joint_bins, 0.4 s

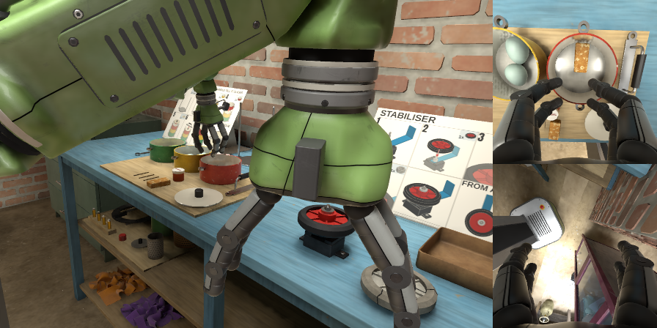R joints -13 -54 95 77 113 159 147, 368 -121 219, 2 4 -100, 93 -38 1, 126, tips 18 -74 147, 18 74 147, -18 74 147, -18 -74 147. L joints 75 9 55 34 40 -110 96, 236 712 111, 10 11 -99, 70 -71 -1, 38, tips 18 27 146, 18 -27 147, -18 -28 147, -18 28 147. Torso joints 752. Base. Camera 305 -356 396, 4 95 -29, 100 -3 4

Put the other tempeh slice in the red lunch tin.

128 129 128 127 128 128 128 255 128 128 128 128 128 128 128 128 128 128 128 128 160 68 164 161 140 112 106 81 128 129 128 128 128 128 128 128 128 128 128 128 128 128 128 128
